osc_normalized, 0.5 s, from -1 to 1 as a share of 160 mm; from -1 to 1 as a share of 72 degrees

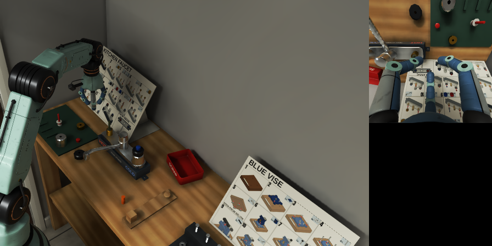R 453 245 204, -1 0 -100, 52 85 0, 36, tips 0 -26 147, 22 13 147, -22 13 147. Base. Camera -189 -810 1125, 59 50 -63, 71 -70 11

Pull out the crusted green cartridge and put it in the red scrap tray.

[0.173, -0.370, -0.210, 0.000, 0.000, 0.000, 0.49, 0.000, 0.000, 0.000, 0.000, 0.000, 0.000, 0.000, 0.000, 0.000, 0.000, 0.000, 0.000]
